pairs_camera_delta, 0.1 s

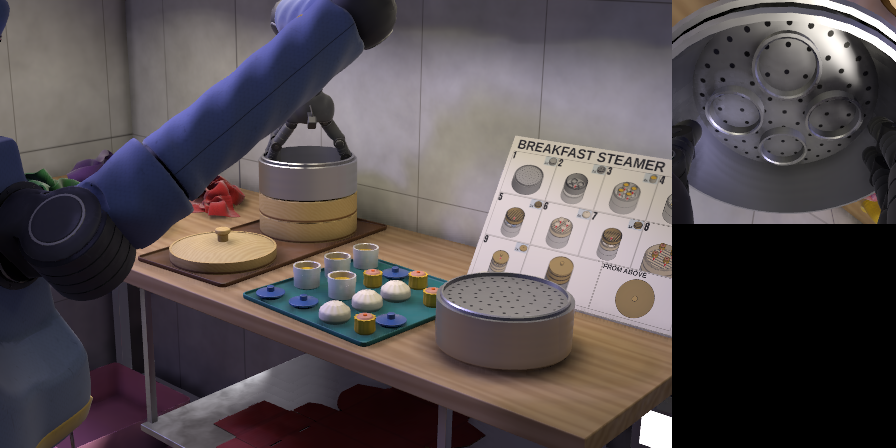R -62 -140 2151, -2 81 59, -100 2 -6, 152, tips 0 -88 178, 15 87 180, -15 87 179. Base. Camera 1455, 0 -96 -28

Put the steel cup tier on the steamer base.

position x=+2 y=-16 z=-9 thumb thumb_x=+0 thumb_y=-13 thumb_z=-6 index index_x=+0 index_y=+12 index_z=-6 middle middle_x=+0 middle_y=+9 middle_z=-4 | base forward=+0 left=+0 turn_left=+0.0
